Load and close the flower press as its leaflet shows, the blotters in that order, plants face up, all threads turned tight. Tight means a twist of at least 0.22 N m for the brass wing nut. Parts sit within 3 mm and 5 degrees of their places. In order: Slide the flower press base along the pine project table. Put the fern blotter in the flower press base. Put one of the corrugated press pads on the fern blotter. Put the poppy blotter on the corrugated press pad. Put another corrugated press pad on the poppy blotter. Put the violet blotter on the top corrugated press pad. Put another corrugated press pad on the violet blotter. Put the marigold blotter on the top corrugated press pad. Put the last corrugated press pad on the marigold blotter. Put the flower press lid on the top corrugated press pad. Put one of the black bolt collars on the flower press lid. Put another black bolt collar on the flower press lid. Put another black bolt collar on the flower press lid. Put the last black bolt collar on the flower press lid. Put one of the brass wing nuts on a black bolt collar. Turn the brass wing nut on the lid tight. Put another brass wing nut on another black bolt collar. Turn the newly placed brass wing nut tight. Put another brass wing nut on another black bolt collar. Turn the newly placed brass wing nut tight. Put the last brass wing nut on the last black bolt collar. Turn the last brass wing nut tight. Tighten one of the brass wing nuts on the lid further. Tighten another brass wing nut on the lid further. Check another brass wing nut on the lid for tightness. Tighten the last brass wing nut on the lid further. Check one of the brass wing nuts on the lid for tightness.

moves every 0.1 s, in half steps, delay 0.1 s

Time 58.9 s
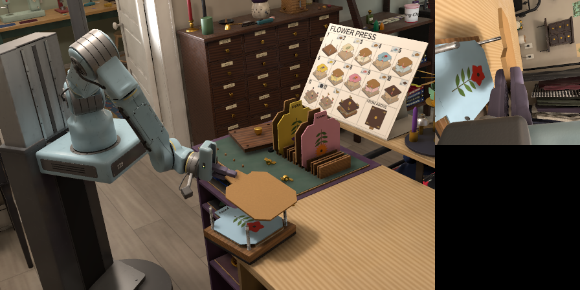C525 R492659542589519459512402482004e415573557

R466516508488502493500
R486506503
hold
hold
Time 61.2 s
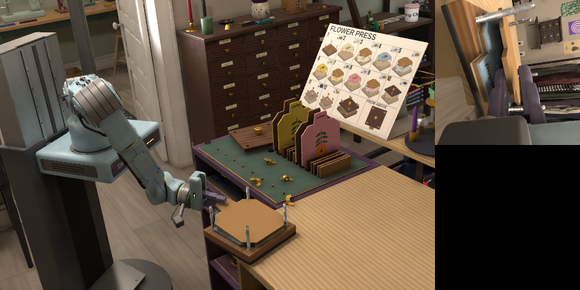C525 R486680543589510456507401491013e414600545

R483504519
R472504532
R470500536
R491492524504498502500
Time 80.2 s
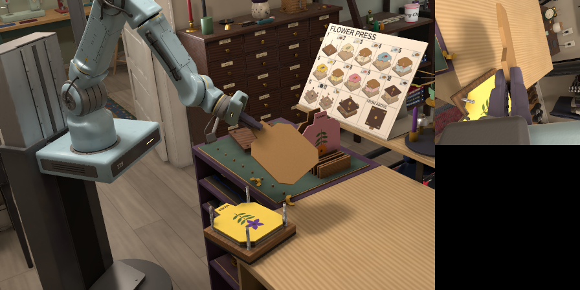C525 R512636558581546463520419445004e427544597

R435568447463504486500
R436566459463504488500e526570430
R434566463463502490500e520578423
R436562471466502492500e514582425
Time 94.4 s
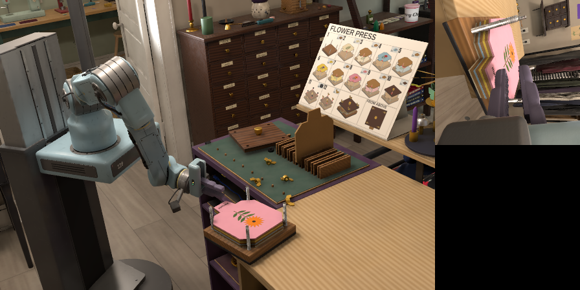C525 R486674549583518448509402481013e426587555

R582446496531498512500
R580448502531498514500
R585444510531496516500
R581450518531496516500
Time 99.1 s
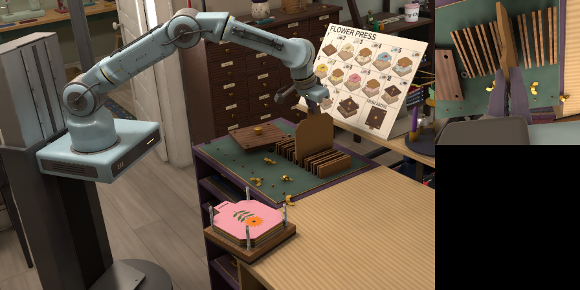C525 R557647619523596513550500413004e466575621

R503444442489498487500
R505460408483498479500
R498478394481498477500e474468469
R492486390481498475500
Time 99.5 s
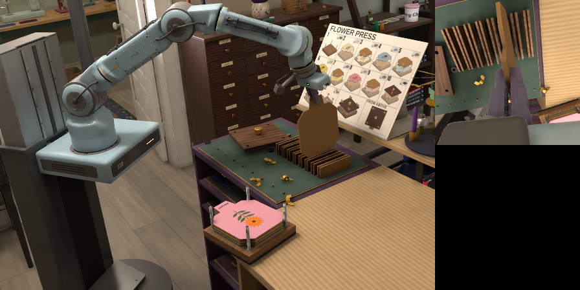C525 R557637607531595508550490414004e463571618

R484488393479498475500
R478490393479498475500
R468492396477498473500
R459496400477498473500
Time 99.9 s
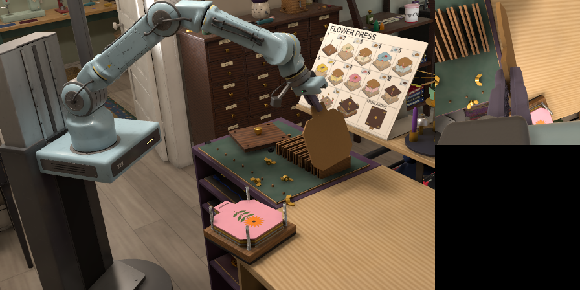C525 R555634584548587494548468418004e456563609

R451502406475500475500
R445506409473500475500
R438512421473500475500
R430518428471500476500
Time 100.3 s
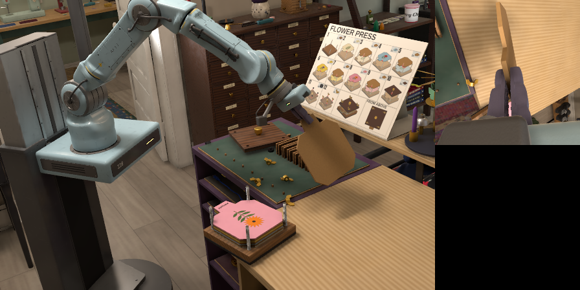C525 R544634562564574479540444427004e445557599

R424524436471500478500
R421532444469502480500
R415538452469502480500e478506465
R414542463467500482500e482514459
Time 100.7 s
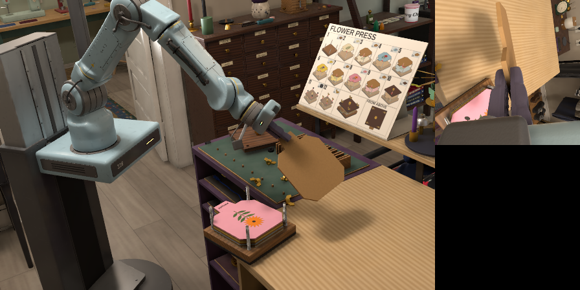C525 R528640548575556464528424441004e437554591

R414544471467500484500
R417546480469500486500
R415548490469500486500e485544435
R416548496469500486500e471556415
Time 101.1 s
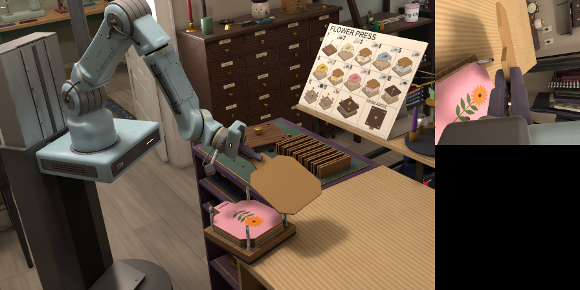C525 R507651541581534452516408463004e433561579

R416546502467500488500e476564419
R427540512469498490500e485566435
R445532513478498493500
R464522508486500495500
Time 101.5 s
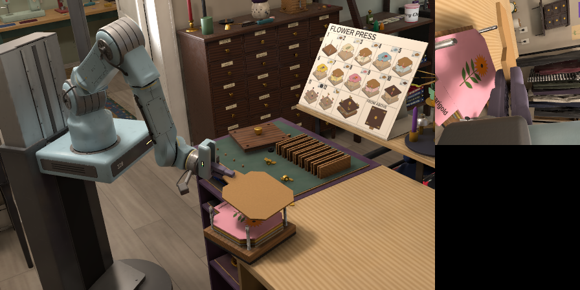C525 R491659542583517446509402483004e429571567

R484508505492500496500
hold
hold
hold
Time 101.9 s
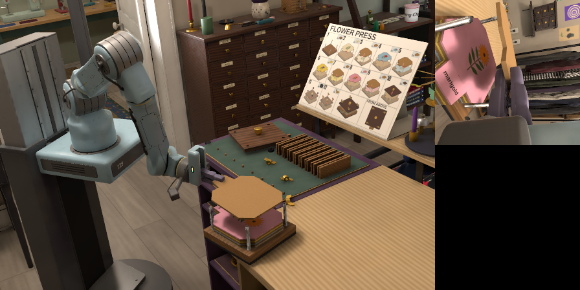C525 R486662543583511445507401490004e428576562

R500514498
R500532498498498500500
R500550498
R500560500498500498500
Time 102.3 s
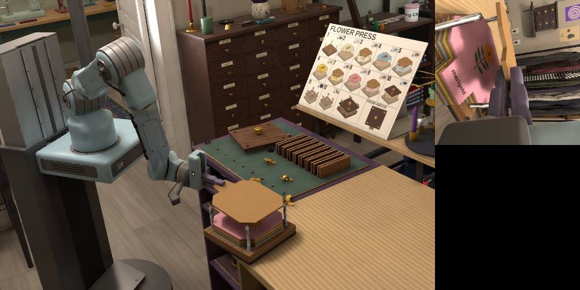C525 R486668543584511446507401491004e430583559

R500548500
R500530500
R500512500
hold
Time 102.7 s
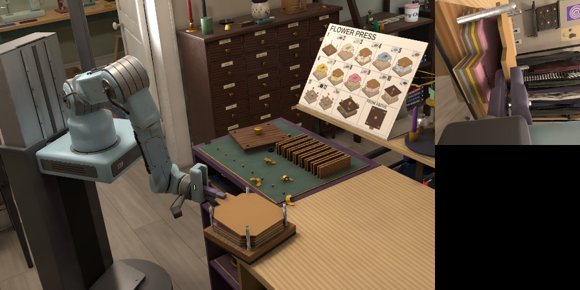C525 R486676543583510446506401491004e431591556

hold
hold
R500500500500500500510
R500500500500500500507
hold
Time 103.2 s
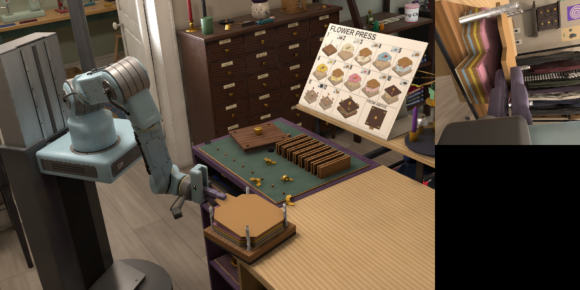C525 R486676543583510446506401491007e431591556

hold
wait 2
R492502508500500500531
R483504519
R472504532
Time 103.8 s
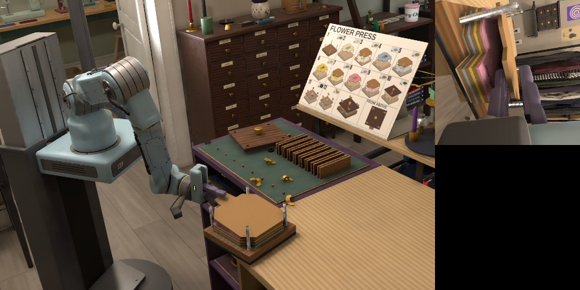C525 R485676544583510446506401491016e431591556

R470502538
R494502530506498502500
R523504523512494505500
R556504533523490509500
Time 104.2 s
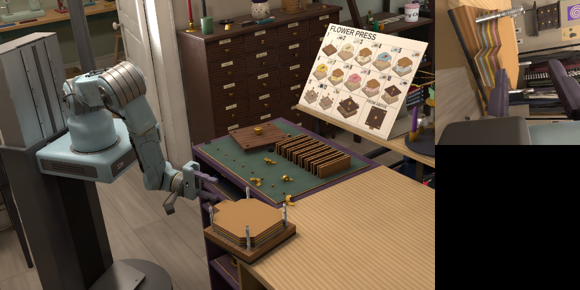C525 R481677551583511446507401490044e429593554

R579504546531488514500e549446559
R590504563535484520500
R586502576535484522500
R583500588535484526500
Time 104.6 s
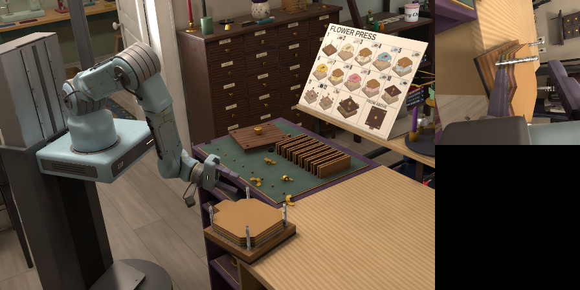C525 R496678560586530458518406471044e439583566

R577500598534484530500e534446576
R568498605530486532500e528452573
R560496611528486533500
R548494614524488535500
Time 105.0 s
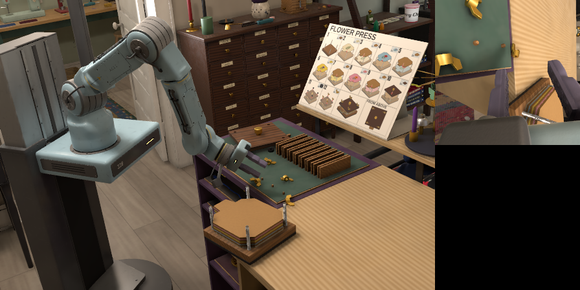C525 R513677581581555479541422453044e447572583

R540490620522488537500
R531486627518488539500
R518486621514490539500
R510482622512492539500
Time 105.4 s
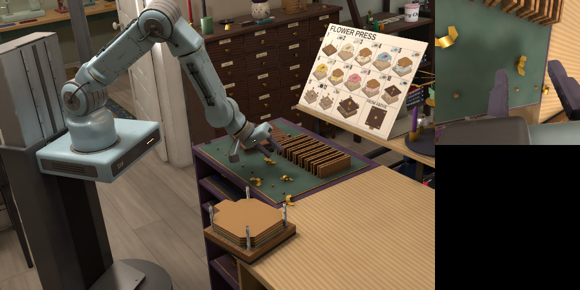C525 R522675607564577496564444447044e453563602

R500482614508494536500
R492484613506494536500
R486490615502494538500
R478500613498496538500
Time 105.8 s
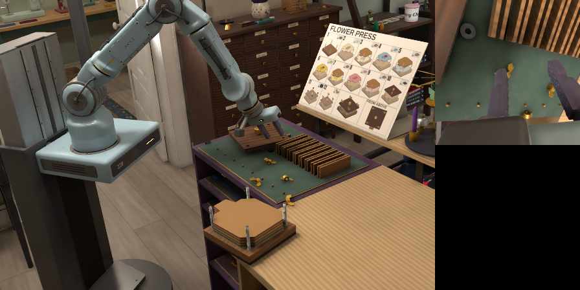C525 R523672633540591505579468448044e456558629

R468510618496496538500
R462518614494498536500e503522598
R463520598494498532500e502526582
R468516574493500524500e501522564
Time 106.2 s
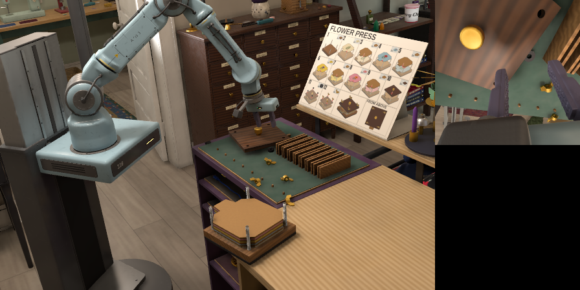C525 R517673658514599504586490451044e457560654

R477510549495500514500e498514542
R487506525498500508500e499508522
R496502506
hold
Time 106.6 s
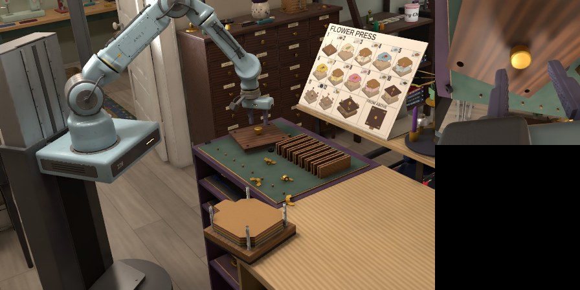C525 R511676670501600500587499451044e456564664

hold
R500512502
R502526502
R504536500
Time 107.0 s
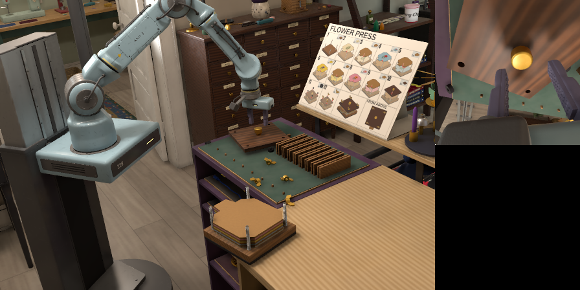C525 R511676670500600501587500451044e457564664

R504538498
R504530498
R504520498
R502510500
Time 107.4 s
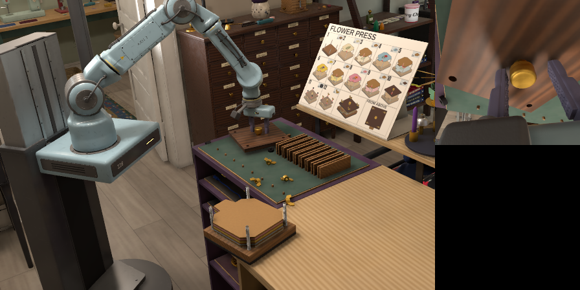C525 R512684670500600500587500451044e460570664

hold
hold
hold
R500500500500500500460
R500500500500500500460
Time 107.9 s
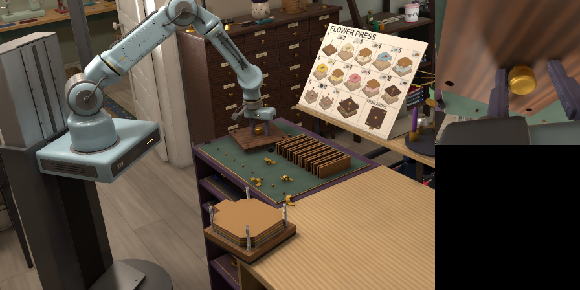C525 R512685670500600501587500451044e461571664

R500500500500500500460
R500500500500500500463
hold
hold
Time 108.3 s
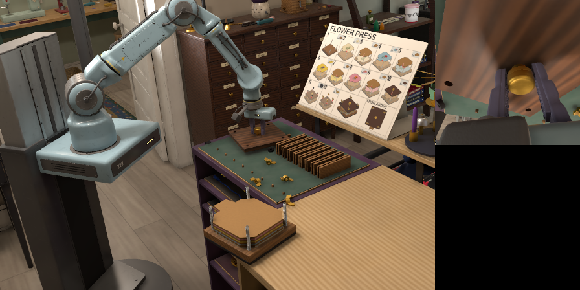C525 R512685670500600501587500451027e461571664

hold
hold
R498486500
R498468496
R499450476500498500500
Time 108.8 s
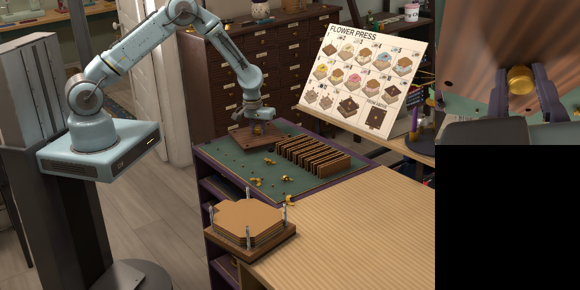C525 R512685670500600501587500451027e461570664

R495442452500496500500
R492450426500494500500
R489464408500492500500
R488470394500490500500
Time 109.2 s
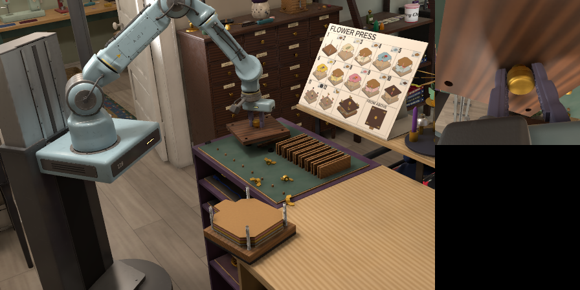C525 R511674661500600501588500453027e457562657

R488472394500492498500
R487474399500492498500e487478441
R486474395498492500500
R488476394498492500500
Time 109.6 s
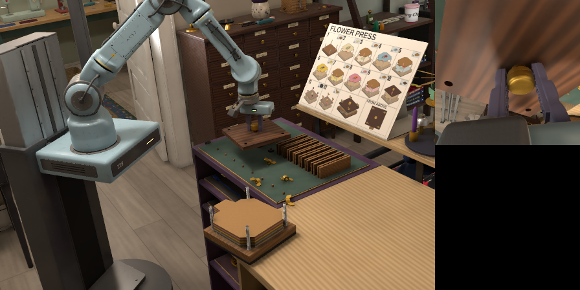C525 R509668638501600501592499460027e454556642

R488478394500492500500
R488478396500490500500
R488478394500490500500
R488482394500492500500
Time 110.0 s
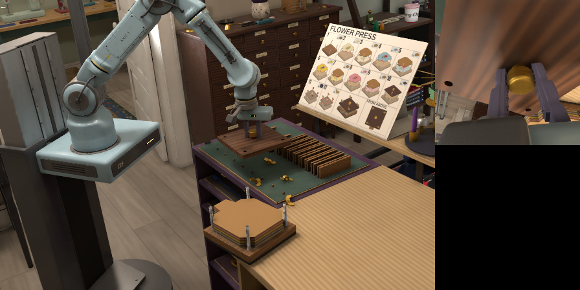C525 R506664615500600500594500466027e451553628

R488486394500492500500
R488486392500492500500
R486488395500492500500e489508445
R488490396500492498500e491512446
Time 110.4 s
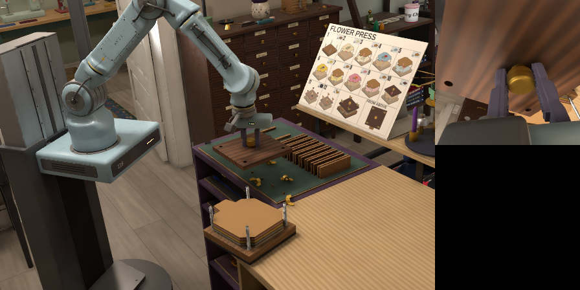C525 R503660591500600501596500472027e448553613

R488492394498492498500
R488492392498492500500
R488494392500490500500
R488496394500490498500
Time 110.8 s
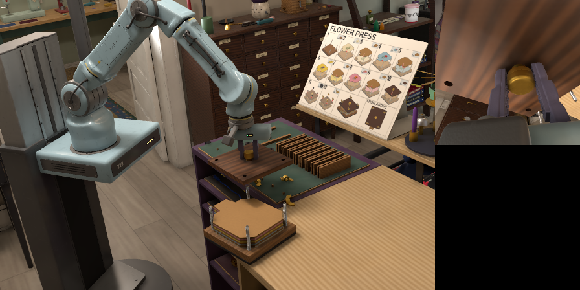C525 R501659568500600500598500479027e446557601

R486498391500492500500
R488498392500492500500
R488500396500492500500
R489506406498492500500
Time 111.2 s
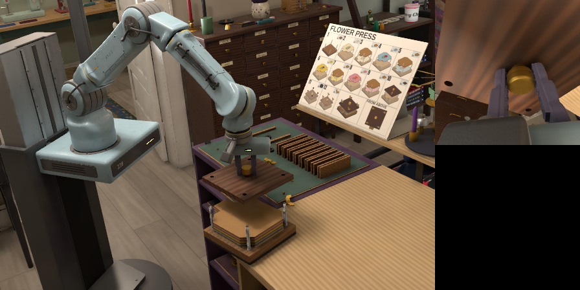C525 R498659544500600501599500486027e443564586

R492516424498494498500
R496522458500496498500
R497522486
hold
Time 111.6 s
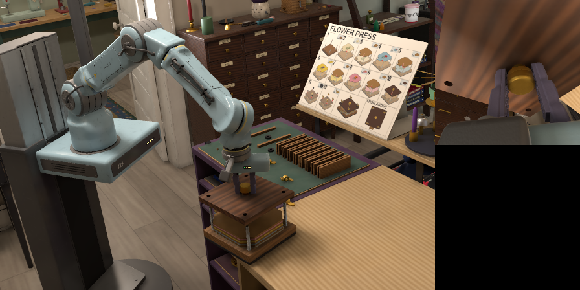C525 R496662528501600500600499490027e442573577

R500502502
hold
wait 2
R502500500
R504502500500498500500
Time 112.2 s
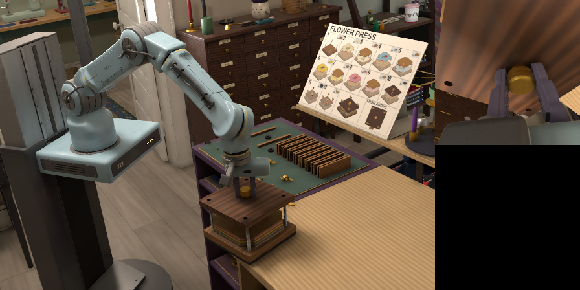C525 R496664528501600500600499490027e443574576

R504506500
R502508500
R500508500
R500508500
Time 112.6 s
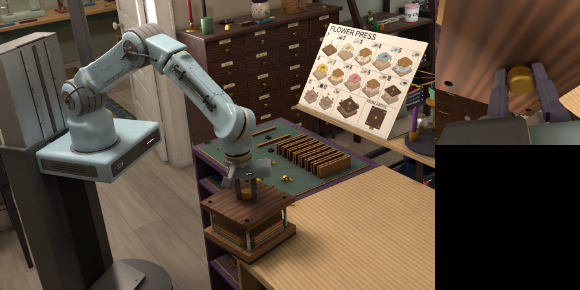C525 R497665528501600500600499491027e443575576

R500508502e508506504
R500508502
R500510502
R500510500
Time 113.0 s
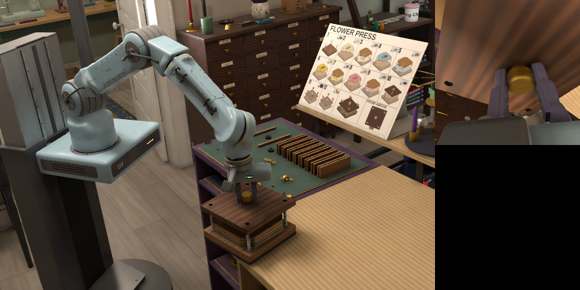C525 R497668528501600500600499491027e444576576

R500510500
R500508500
R500508500
R500510500
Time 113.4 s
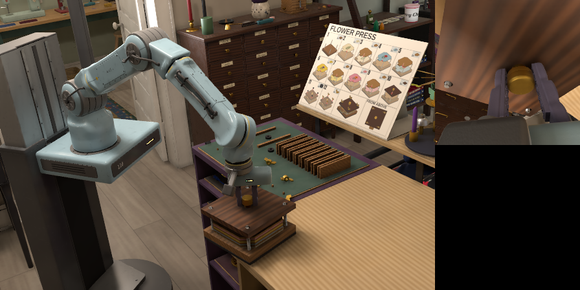C525 R497670528501600500600499491027e445578575

R500510500
R500508500
R500508500
R500508500
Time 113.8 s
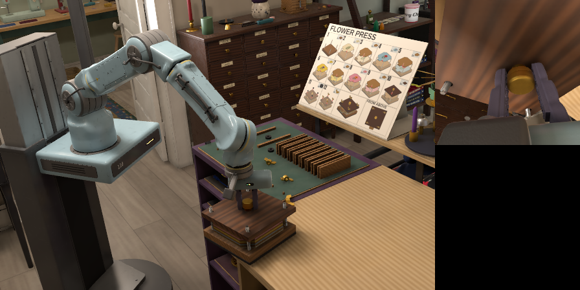C525 R497673528501600500600499491027e445579575

R498508500
R498504500
R500500500
hold
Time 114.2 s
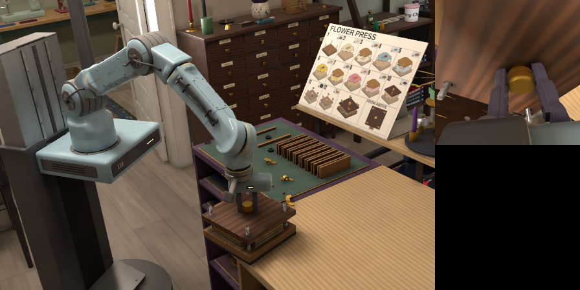C525 R497675528501600500600499491027e446580575

hold
R500502500500500500513
hold
hold
hold
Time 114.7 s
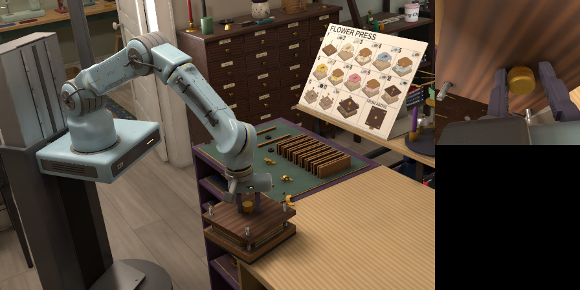C525 R497675528501600500600499491039e446580574

hold
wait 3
R498486500500500500492
R496472500
R494460500
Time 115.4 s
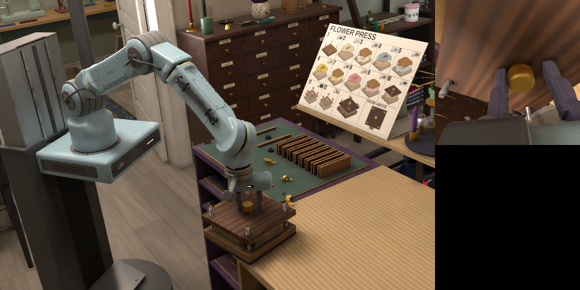C525 R497673528501600500600499491034e445580575

R500456504
R511468519502506500500
R526490543502510502500
R544500580504518502500
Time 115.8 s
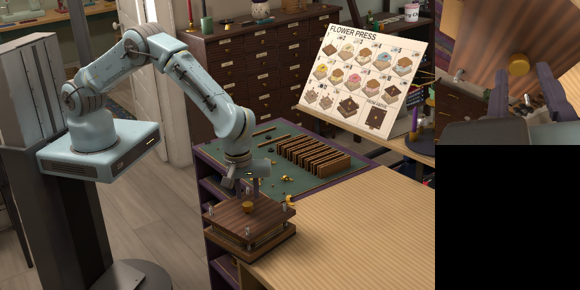C525 R498666531501600501599499488032e444574577

R558500613506526502500
R557500631504530504500
R553506635504534504500e543484584
R545510638504534504500e541486586
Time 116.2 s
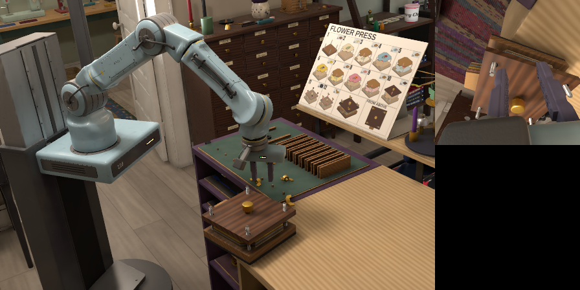C525 R510666556499600505595502469032e451572589

R537516636502534504500
R529522635502536504500
R521522631500536506500
R515522629500538506500
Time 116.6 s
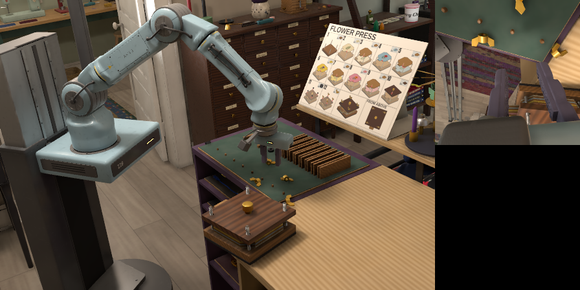C525 R517670585498600507583506445032e459569607

R509524632498538504500
R501524626498538504500
R497524622498538502500e509498594
R490524617496540502500
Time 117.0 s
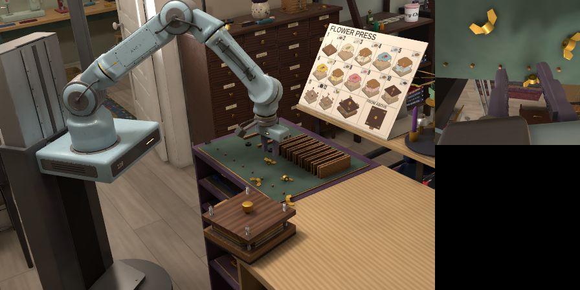C525 R518675614496600507564508424032e463568626

R484522613494540502500
R480520607496540500500
R478520607496540500500
R473520602494540500500
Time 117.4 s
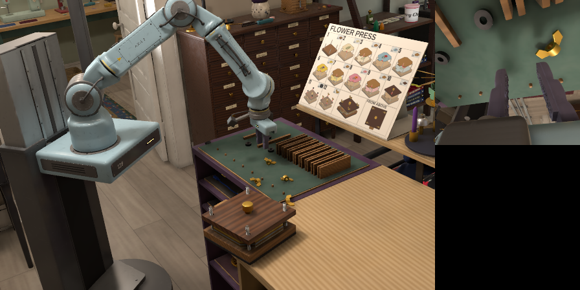C525 R515680638497600505538506408032e463568646

R469522598494540498500
R469518586496538496500
R474512568496532496500
R481508549498522498500
